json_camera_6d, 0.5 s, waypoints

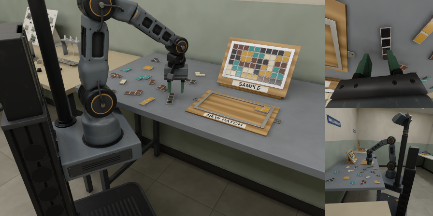R 58 -83 1051, 2 87 50, -100 -2 8, 41. Base. Camera 500, -1 -87 -50
{"arm": {"position": [0.058, -0.083, 1.051], "rotation": [-0.077, 0.498, -0.864, -0.997, -0.024, 0.076], "gripper": 0.041}, "base": [0.000, 0.000, 0.000]}

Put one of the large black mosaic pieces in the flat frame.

{"arm": {"position": [0.037, -0.080, 1.062], "rotation": [-0.147, 0.497, -0.855, -0.989, -0.069, 0.130], "gripper": 0.041}, "base": [0.000, 0.000, 0.000]}
